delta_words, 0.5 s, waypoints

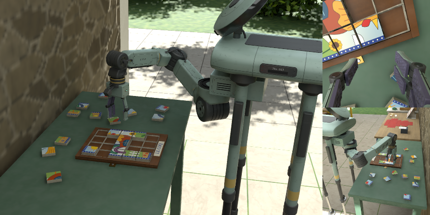R -166 753 1596, 0 100 -1, -86 1 50, 63. Base. Camera 1676, 1 41 91, 100 -2 0

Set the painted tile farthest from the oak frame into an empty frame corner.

R left 53 down 1 away 181 cw 33 B500500500
